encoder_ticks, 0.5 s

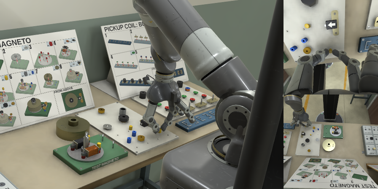R joints -13 51 -50 112 40 49 19, 504 -242 37, -1 -7 -100, -16 -98 7, 9, tips 0 -17 176, 30 118 163, 0 15 178, -30 117 163. Torso joints 789. Camera -412 871 778, 62 -68 -40, -70 -71 11
1895,2624,1478,3325,2507,2607,2262,9,0,-17,176,30,118,163,0,15,178,-30,117,163,789

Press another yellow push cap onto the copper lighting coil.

1814,2546,1485,3386,2466,2565,2165,0,0,-16,176,30,120,162,0,12,177,-30,116,164,788
